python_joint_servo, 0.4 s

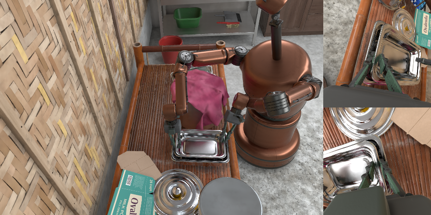R joints 114 56 -96 82 110 -64 3, 825 -173 120, 3 20 -98, 67 -73 -13, 22. L joints 133 32 -118 138 53 -80 12, 586 0 120, 60 10 -80, 63 -68 39, 18. Torso joints 69. Camera 1479 614 1468, -42 -57 -70, -75 65 -8
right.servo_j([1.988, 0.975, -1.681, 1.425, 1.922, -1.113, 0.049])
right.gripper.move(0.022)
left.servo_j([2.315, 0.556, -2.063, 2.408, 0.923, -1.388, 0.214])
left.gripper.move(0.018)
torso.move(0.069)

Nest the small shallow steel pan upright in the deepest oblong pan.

right.servo_j([1.996, 0.981, -1.684, 1.442, 1.910, -1.112, 0.064])
right.gripper.move(0.000)
left.servo_j([2.322, 0.556, -2.057, 2.408, 0.939, -1.389, 0.204])
left.gripper.move(0.000)
